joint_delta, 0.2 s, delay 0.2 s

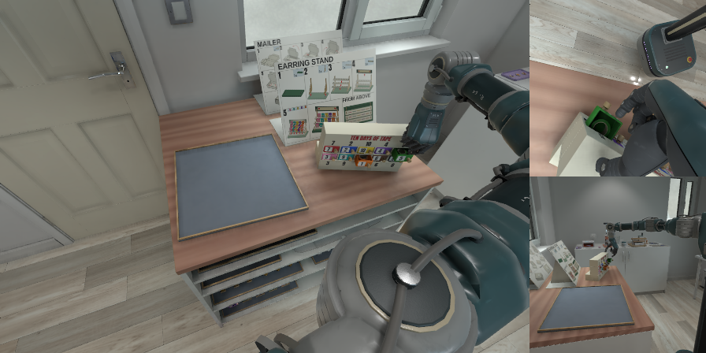R joints 86 116 -90 65 -87 91 3, 120 -768 978, 33 -43 -84, -51 67 -54, 38, tips 15 9 125, 15 81 125, 6 43 74, -10 40 65, -21 39 59. Torso joints 706. Base. Head -50 48. Camera 101 -68 1426, 43 -51 -74, -77 -64 0

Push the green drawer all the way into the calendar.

R501499493500503496500501t500500499i500503500m500500501r499500500l500500501 B500500500
